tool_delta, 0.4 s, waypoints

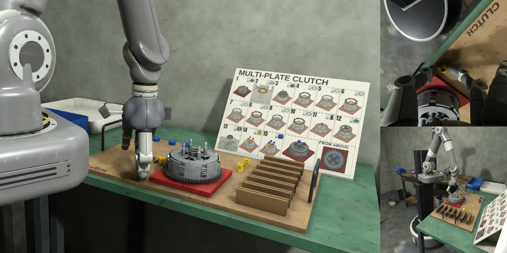R -97 317 791, 0 100 0, -25 0 97, 27, tips 0 -26 176, 30 125 157, 0 24 178, -30 124 157. Camera 360, 2 25 97, 100 -7 0

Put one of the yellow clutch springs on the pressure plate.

R501500503500500500494t500505500i500499501m500495500r500500500
